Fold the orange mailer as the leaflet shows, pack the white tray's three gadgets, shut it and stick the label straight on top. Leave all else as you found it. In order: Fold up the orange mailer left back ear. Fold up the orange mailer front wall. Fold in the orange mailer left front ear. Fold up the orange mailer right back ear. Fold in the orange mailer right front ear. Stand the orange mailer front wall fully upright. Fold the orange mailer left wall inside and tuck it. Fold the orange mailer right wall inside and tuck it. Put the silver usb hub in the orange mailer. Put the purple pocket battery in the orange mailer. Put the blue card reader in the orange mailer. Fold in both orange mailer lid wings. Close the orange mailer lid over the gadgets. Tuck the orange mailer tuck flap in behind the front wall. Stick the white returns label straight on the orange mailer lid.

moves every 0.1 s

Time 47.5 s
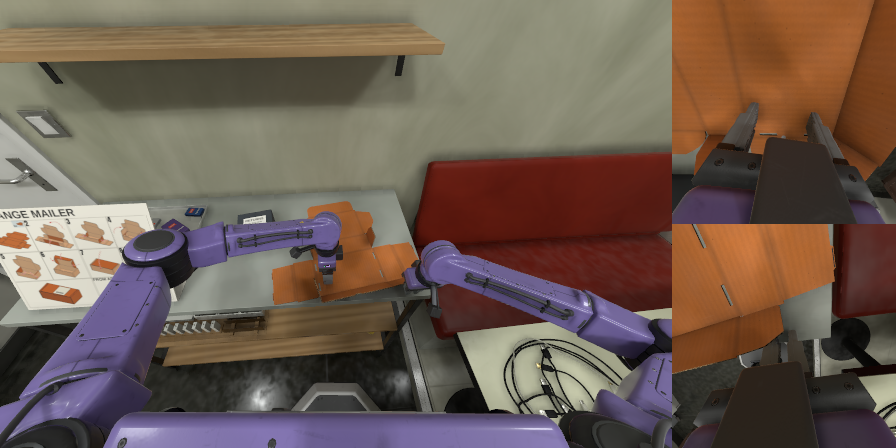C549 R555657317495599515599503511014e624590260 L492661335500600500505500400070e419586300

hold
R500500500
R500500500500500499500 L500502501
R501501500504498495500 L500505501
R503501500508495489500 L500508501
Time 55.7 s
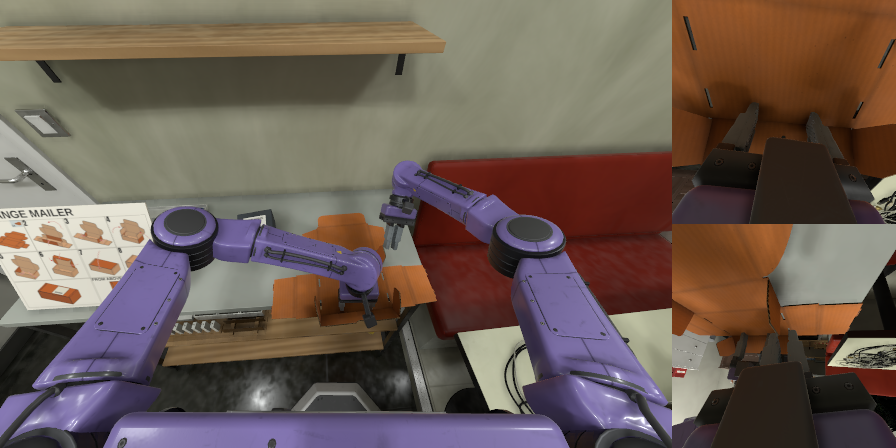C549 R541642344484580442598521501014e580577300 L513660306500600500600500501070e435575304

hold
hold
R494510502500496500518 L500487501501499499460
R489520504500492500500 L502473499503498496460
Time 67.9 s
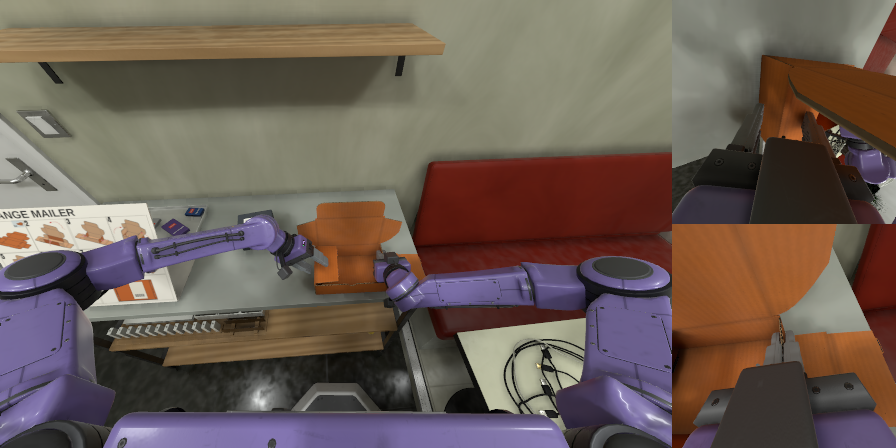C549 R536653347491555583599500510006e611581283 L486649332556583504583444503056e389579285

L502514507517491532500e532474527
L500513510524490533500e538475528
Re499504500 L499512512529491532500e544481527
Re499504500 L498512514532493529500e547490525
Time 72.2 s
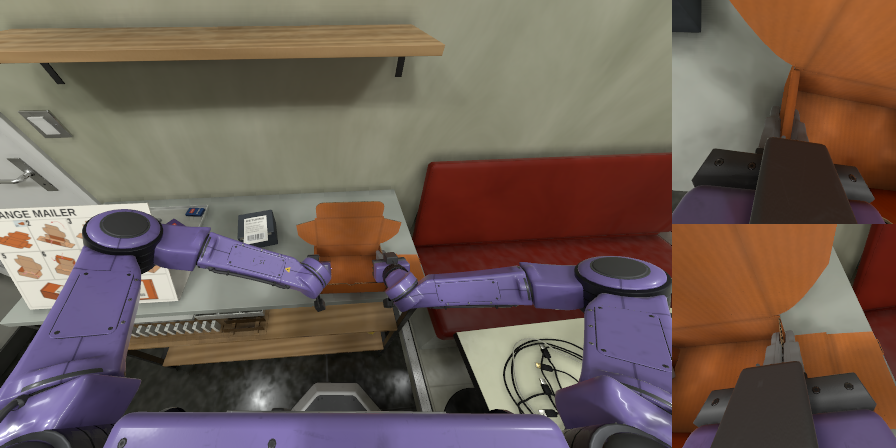C549 R535653347491555583599500511006e611582284 L483659339498580560600500504014e412573301

hold
L500512502
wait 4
R501502502500500500500
hold
hold
hold
R501502502500500500500
hold
hold
hold
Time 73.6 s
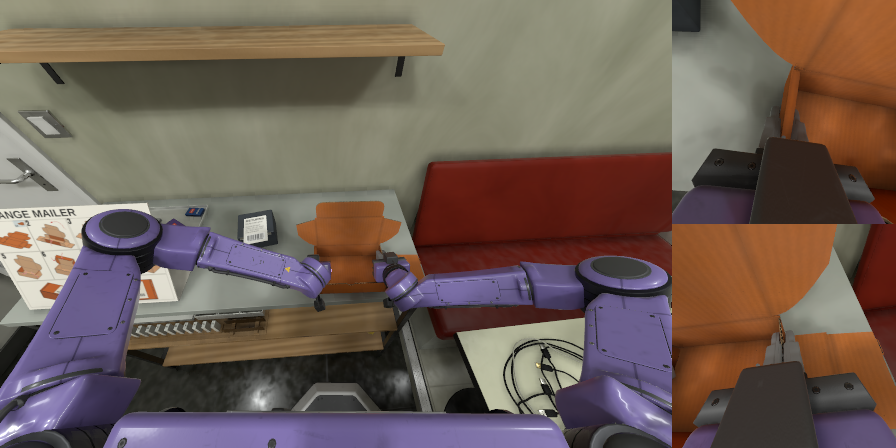C549 R535653347491555583599500511006e611581284 L483659339498580560600499504014e412572300

R500502502500500500526 L500508502503500501490
R501499501 L500505501
R501486496495501500500
R503473489488503499500
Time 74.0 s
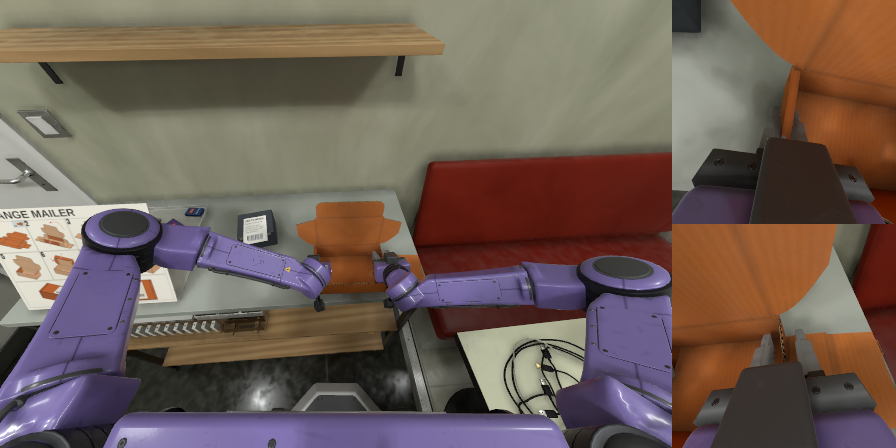C549 R535652346492557582599500510032e611580282 L483659338498580560600500504013e412572300

R503466482476505498500
R507471478465507497500 L499505501
R525480480455506497500e509463490 L490505501
R547489483450503497500e514472482 L480505501
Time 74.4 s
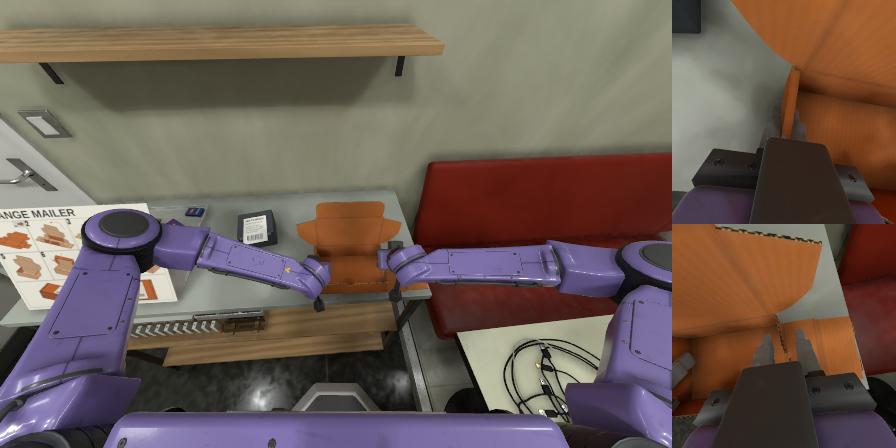C549 R539643340499581558600499504032e613568281 L482659338498580560600500504013e412572300

R566500488452501499500e518486477 L471505501
R573512492459500501500e516499480 L469504501
R569529496468500501500 L476505500
R560540498476500500500 L486505501
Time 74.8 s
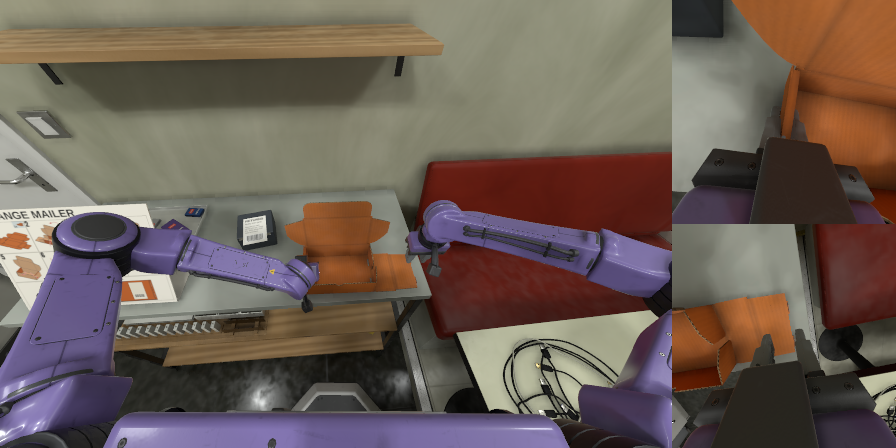C549 R561646336500599513600500503032e619566274 L473659338498580560600500504013e404571297

R540535499485500499500
hold
hold
R500501500
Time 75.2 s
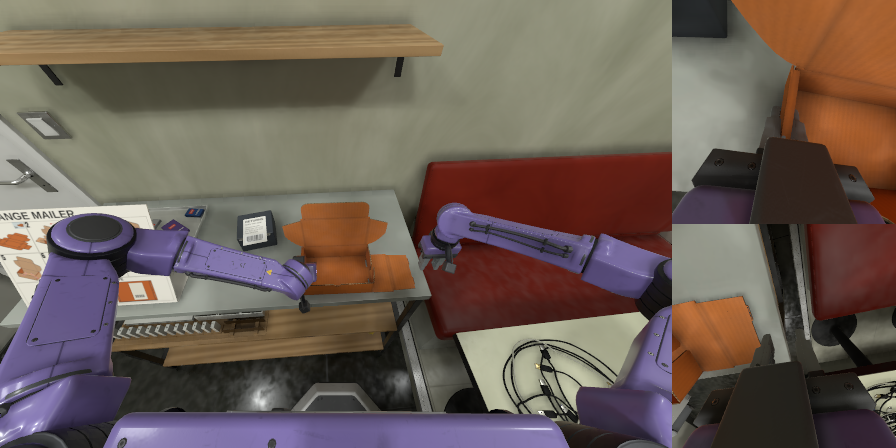C549 R571655336500600500600500503032e618569274 L472660338498580560600500504013e403571296

hold
hold
hold
hold
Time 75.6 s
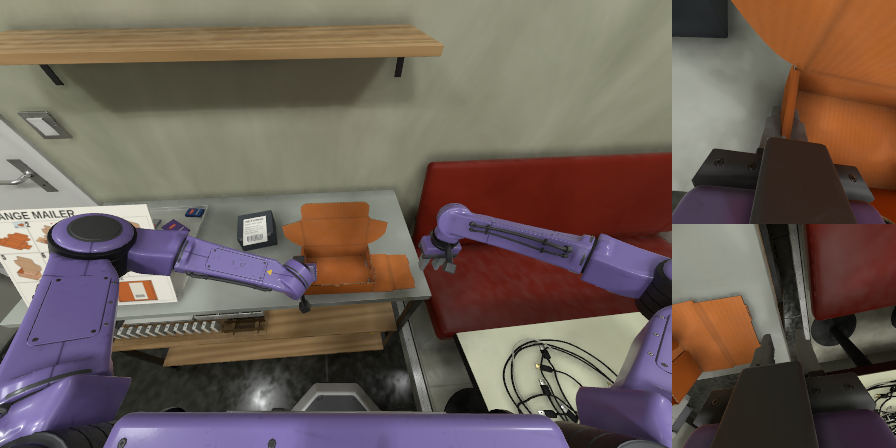C549 R572655336500600500600500503032e618569274 L473660338498580560600500505013e403571296

R499501502
hold
hold
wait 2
R499510504500499501524
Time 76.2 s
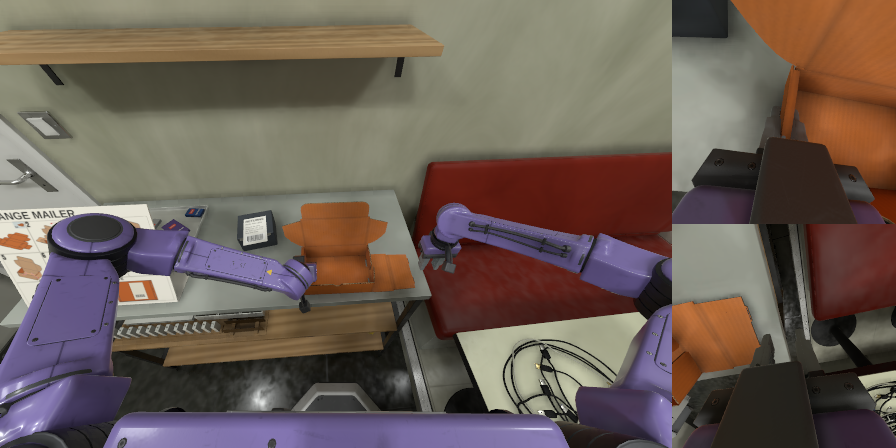C549 R572655336501600500600500503032e618569274 L473660338498580560600500505013e403571296

R498519507500498501500 L497506501
R497524507
R495521504
R494514501
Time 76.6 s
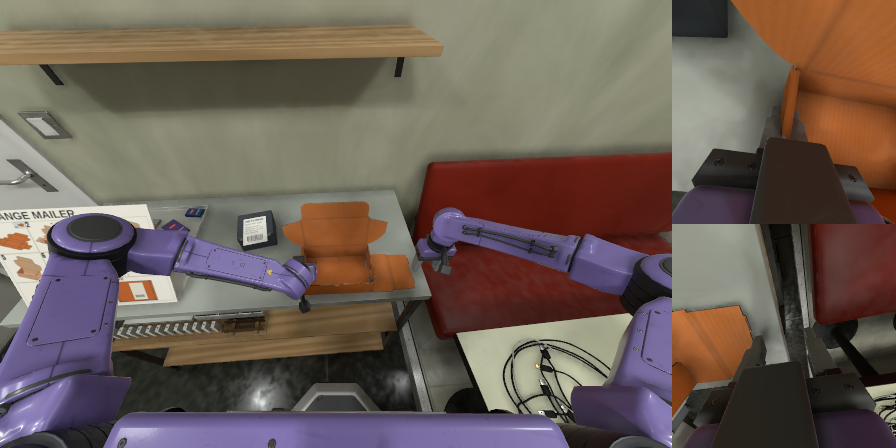C549 R571662338500600500600500505056e616571277 L472660338498580560600500504013e403571296

R492507500
R491502500e498504502
R490501500
R492497500
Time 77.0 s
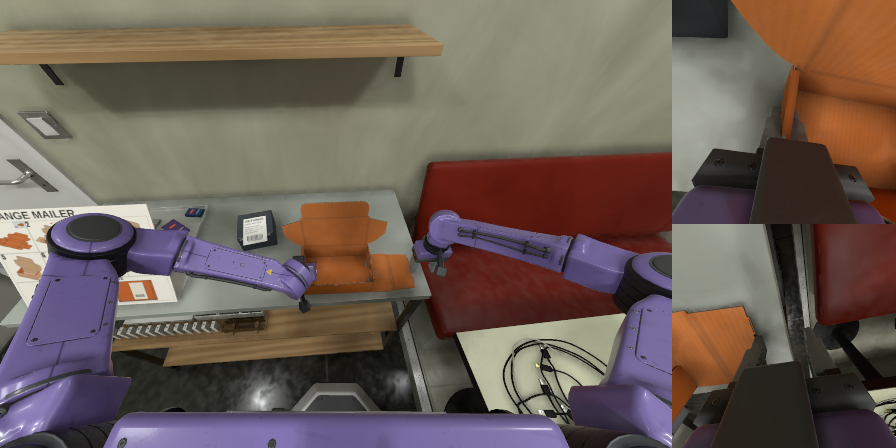C549 R569663338500600500600500505055e615572278 L472659338497580560600500504013e403571296

R493494500500500501500
R493491500500499507500
R492489500499499514500
R489489500499500520500
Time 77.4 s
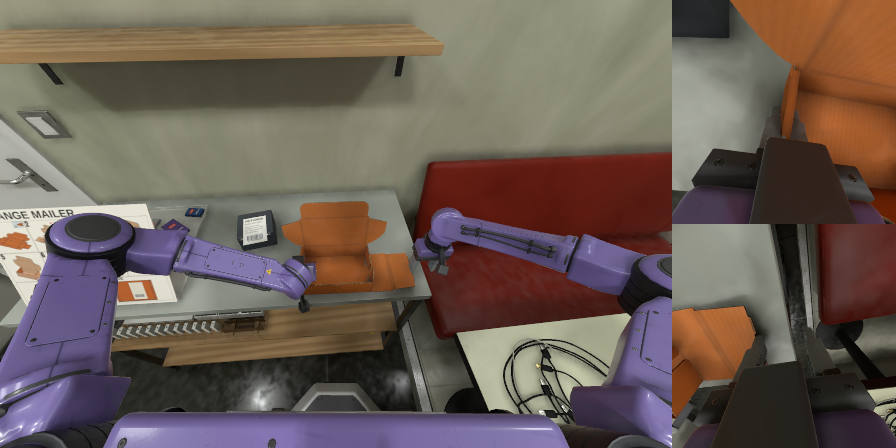C549 R568660338494600500600506505055e617572276 L472659338497580560600500505013e403571296

R486488500499500523500
R482489500499500525500
R478490499499499525500
R474494499499499522500
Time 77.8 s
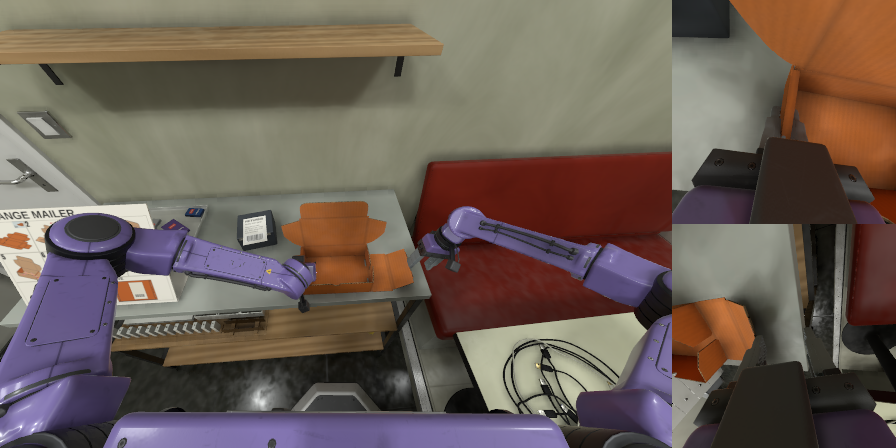C549 R564656338468595499595532505055e620573271 L472659338497580560600500505013e403571296

R471499499499499518500
R474502500499500514500
R477502500499500512500e499511500
R480496499499500512500
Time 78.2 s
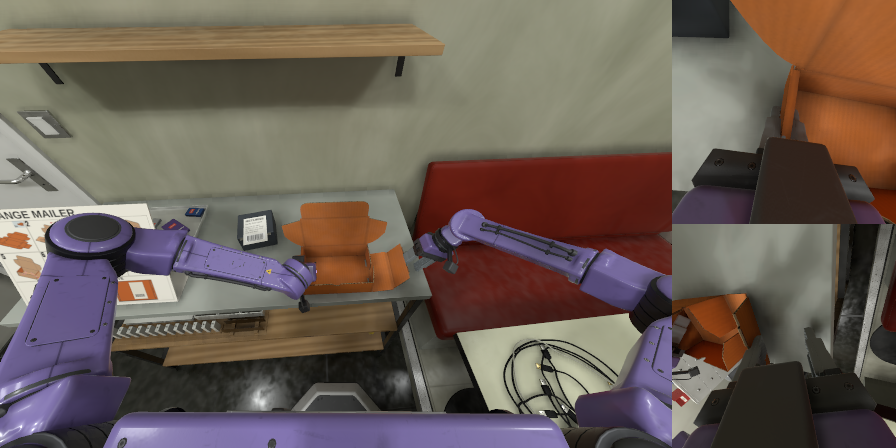C549 R556656337451587498587549505055e621576271 L472659338497580560600500504013e403571296

R479489499499500513500
R476484499499500511500
R477483499500500508500
R484488500500500505500
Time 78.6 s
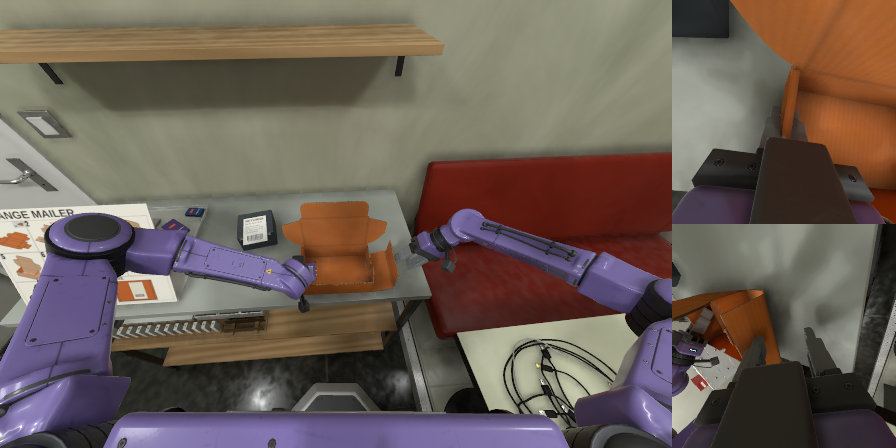C549 R549651337440580497580560504056e621578271 L472659338497580560600500504013e403570296

hold
L499506502
R499500501
hold
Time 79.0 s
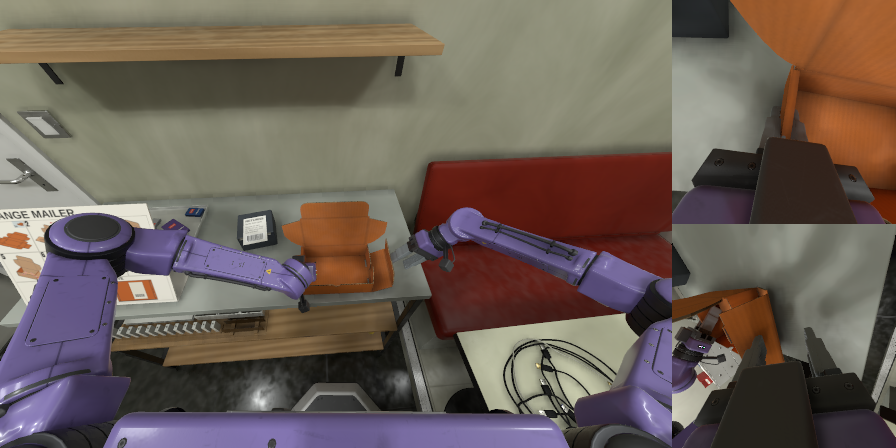C549 R547650337438579497578562504056e621577271 L472659338497580560600500504013e403570296

hold
R484495499500500503500
R469489498500501506500
R451487496500501508500
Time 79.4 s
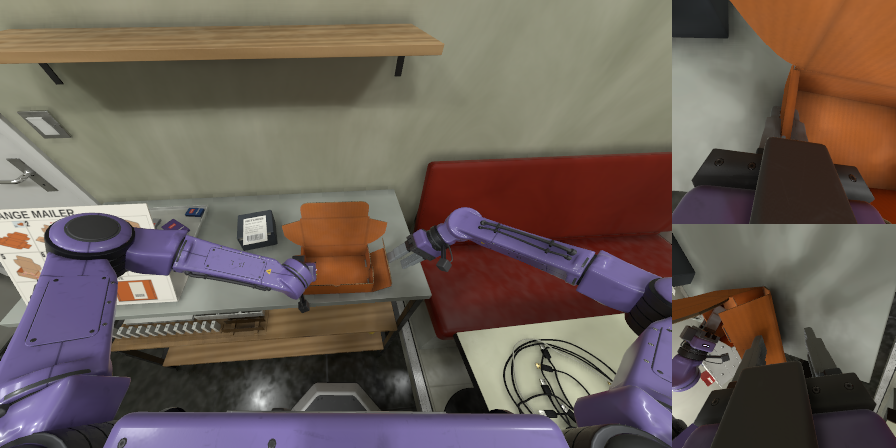C549 R543648336436577498577564504056e620577271 L472659338498580560600500504013e403570296

R443489495499500508500e488505516
R448498495499500504500e486505518
R459506496500499498500e484502520
R474512498500499490500e483493521
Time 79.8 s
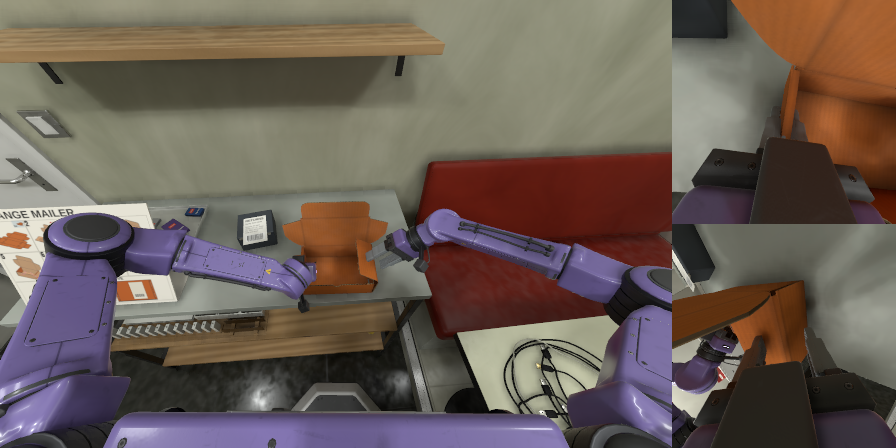C549 R526645335432573497573568503057e616578277 L473659338498580560600500503013e403570296

R485514499501500482500e481486522
R492514502506503476500
R494514504512506472500
R496514507520509470500e475466522
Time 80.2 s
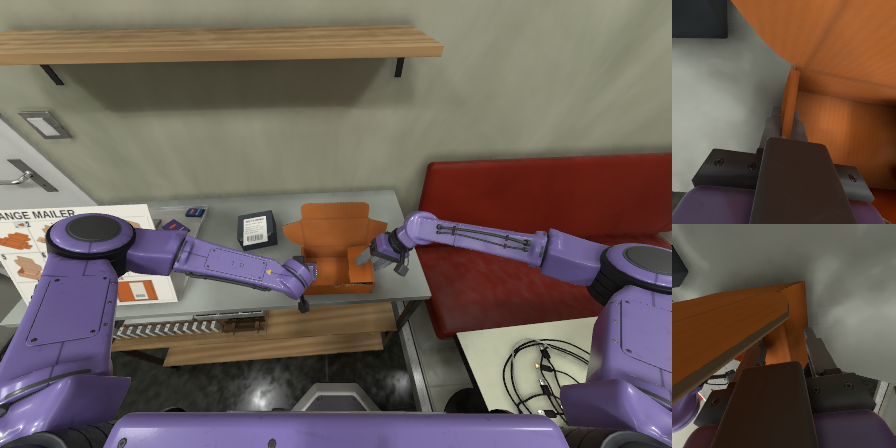C549 R522651335451587503587549504056e610572284 L472660338498580560600500503013e403571296

R498513510526510470500e469467523
R500513512531509471500e464477524
R501512513533507474500e464489523
R502511513534505479500e468504520
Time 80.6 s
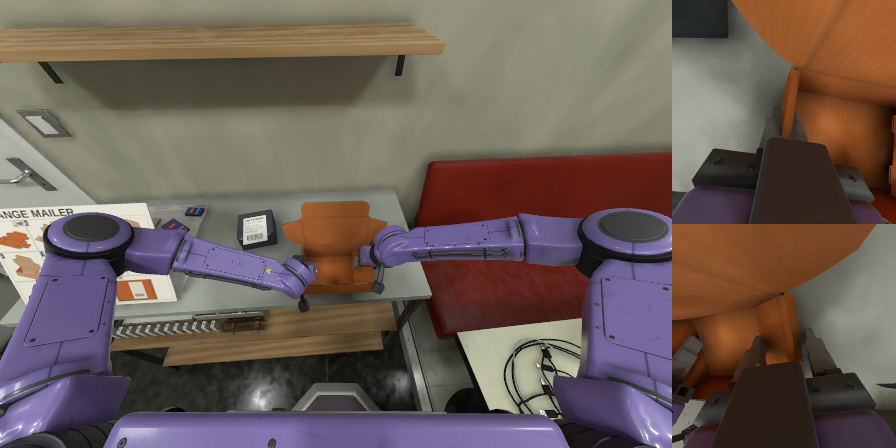C549 R522654337484592536599515505056e599563292 L473659338498580560600500504013e403570296

R503509513532503485500
R502506509522502492500
R501503506512501496500
hold
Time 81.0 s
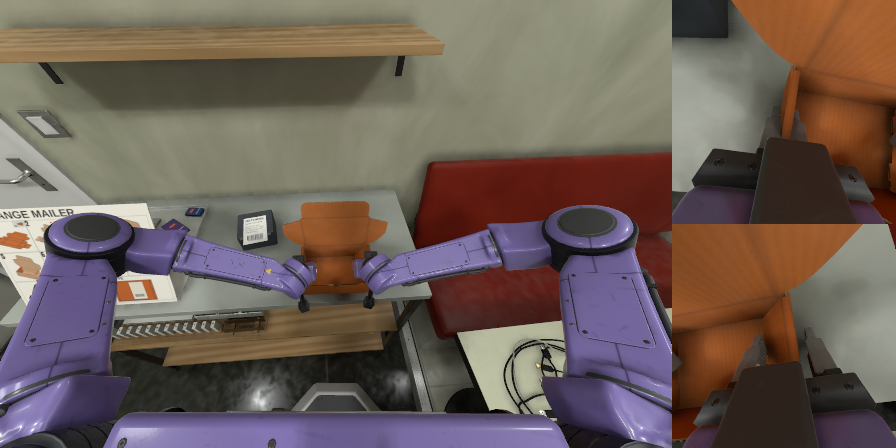C549 R522656340496579561600501504057e593566296 L472659338498580560600500504013e403570296

hold
hold
R507502502500500499460
R511502502500500499460
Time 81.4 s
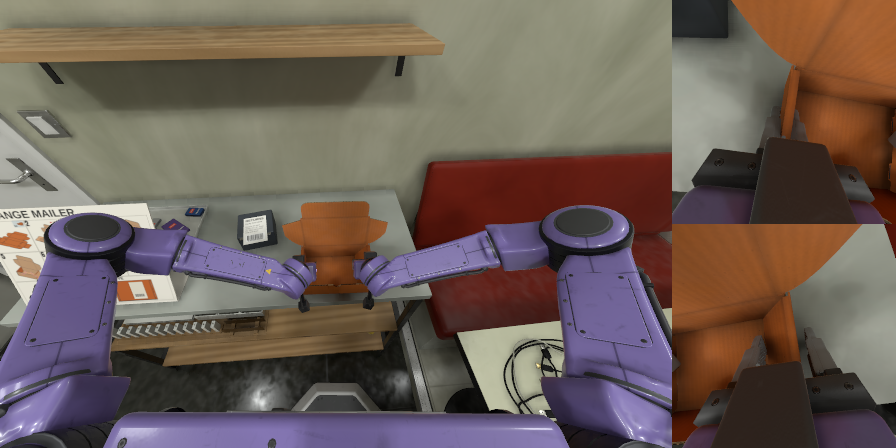C549 R522657340497579562600500504057e593567296 L473659338498580560600500504013e403570296

R511502502500500499460
R508501502500500499471
hold
hold
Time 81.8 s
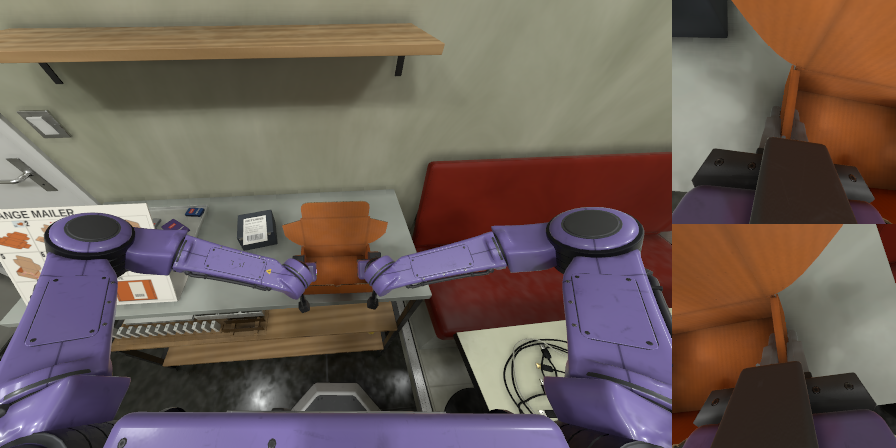C549 R525657340497579562600500504013e595566295 L472659338498580560600500504013e403570296

hold
hold
hold
R500502501500500500509
R500505501
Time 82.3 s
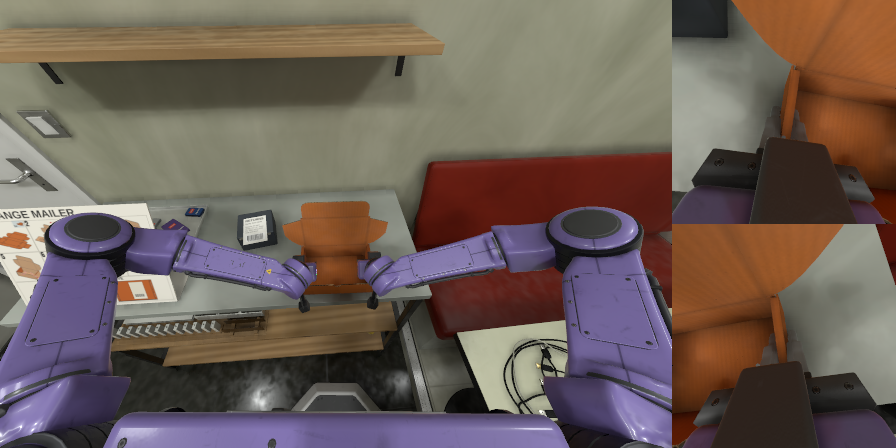C549 R525657340498579562600500504013e595566295 L473659338498580560600500504013e403570296

R500508501
R500510501
R500511501
R500510501
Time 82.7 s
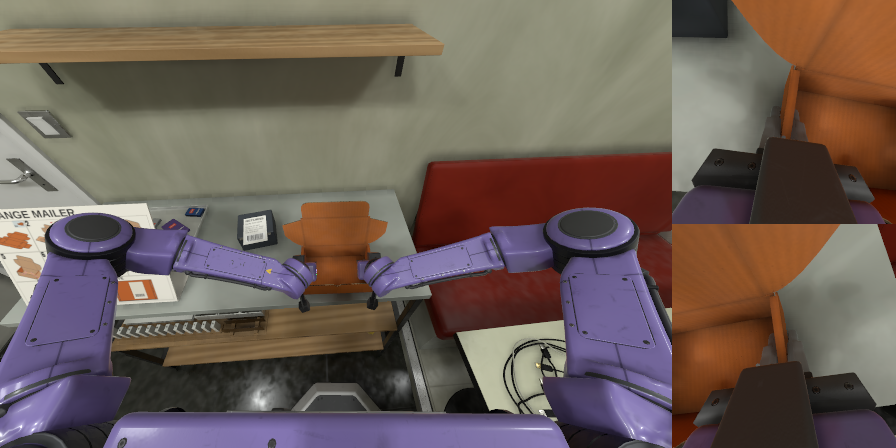C549 R525658341498579562600500504014e594567296 L473659338498580560600500504013e403571297

R500510501
R500511501500499500500
R500511501
R500512501
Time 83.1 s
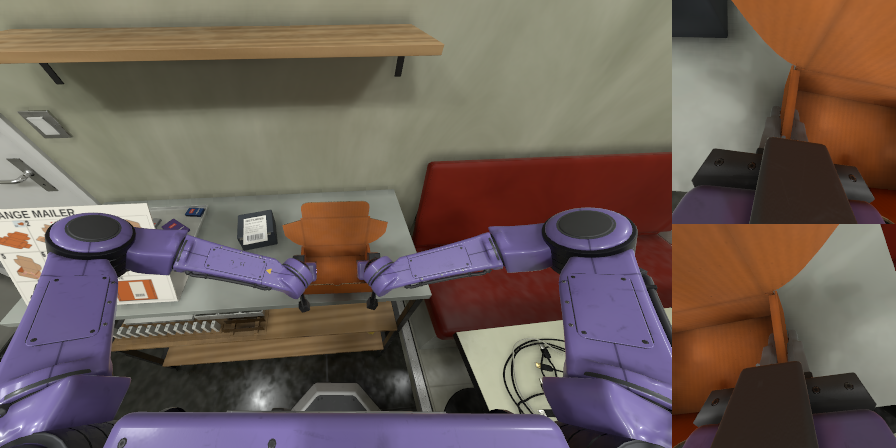C549 R525659341498579561600500504014e594567296 L473659338498580560600500504013e403571297

hold
hold
R500513502
R500515502
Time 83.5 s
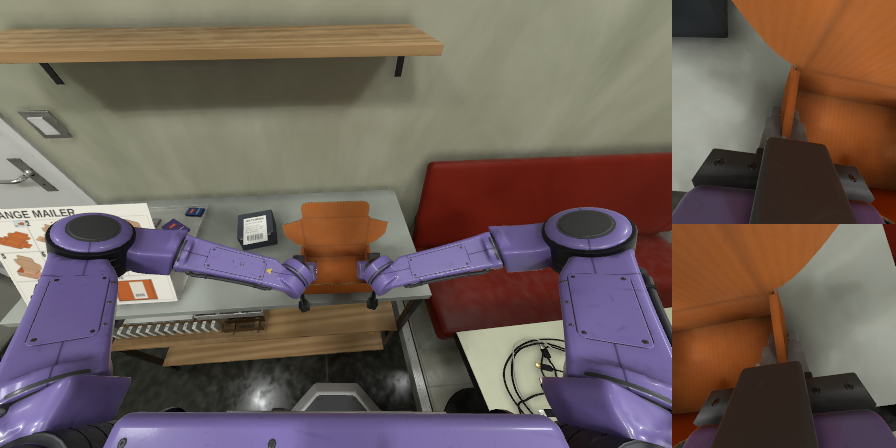C549 R525659341498580560600500504014e594567296 L473659339498580560600500504013e403571297

hold
R500513502
hold
hold
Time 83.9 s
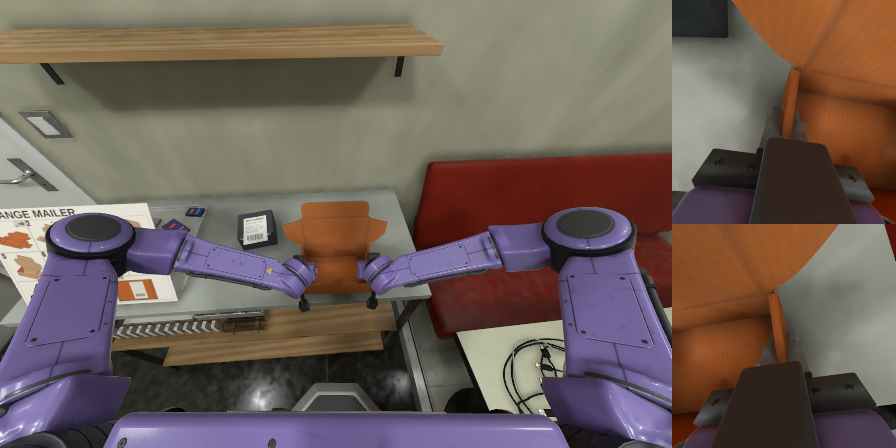C549 R525659341498580560600500504014e594567296 L473659339498580560600500504013e403571297

R501511503
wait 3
R500511503503500500490 L499508502
L500510502
R498509501503501500500 L499509504503502501500
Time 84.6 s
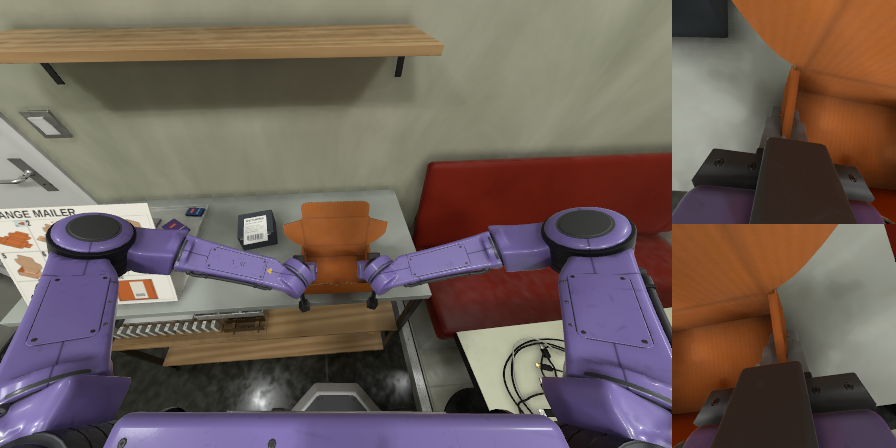C549 R525659341498580560600499504013e594567296 L473659339498580560600500504013e404571297

R496507499503504500500 L496507506503504501500
R488506495503509501500 L489505513502510500500
R480505491503516501500 L481504520503517500500
R471505487503520501500 L475504525503521500500
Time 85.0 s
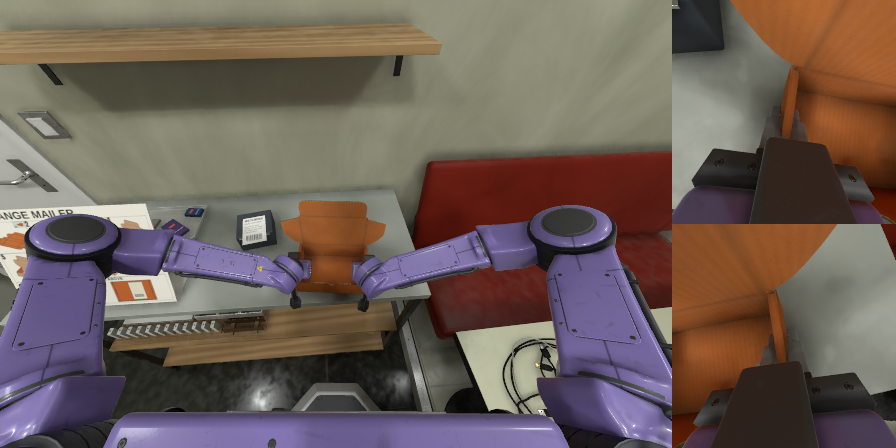C549 R521659338505580560600500492013e589568298 L469659342505580560600500492013e399569294

R467505485503522500500 L473504527502523501500
R466506484503522500500 L475504527502523501500
R466506485503522500500 L478505526502522501500
R469508487503519501500 L482506523502519500500
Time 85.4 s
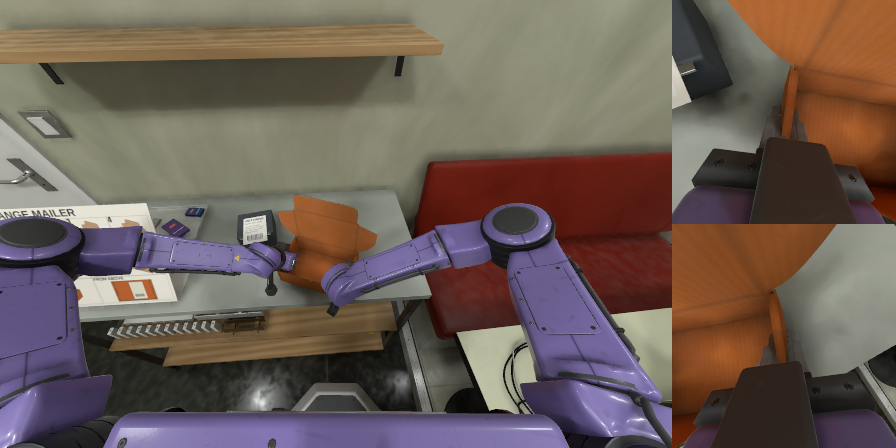C549 R511659332521580556594500466013e574572303 L461659350520580556594501466013e392564289

R474509490503515500500e461516504 L486507519502516500500
R482511495503509500500e474514502 L490509513
R490513499 L495510508
R495513501
